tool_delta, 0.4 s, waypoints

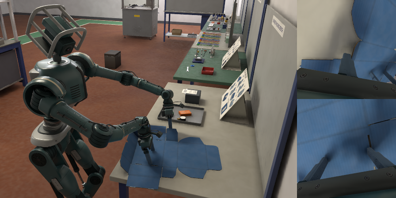R 28 886 1181, 27 96 -3, -14 0 -99, 109. L 148 852 1407, 11 92 -39, -9 -38 -92, 0. Base. Camera 903, 1 42 91, 100 -1 0

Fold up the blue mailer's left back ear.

R492505521502498500501 L501550500527499504500 B500500500
